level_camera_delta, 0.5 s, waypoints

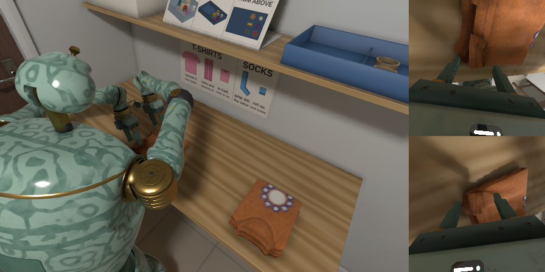R -183 674 812, 27 94 -23, 71 -35 -61, 70. L -274 675 695, 25 94 -22, 71 -33 -62, 70. Base. Camera 732, 3 67 74, 100 -4 0

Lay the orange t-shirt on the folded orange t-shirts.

R501499498501500501505 L501499500501500500505
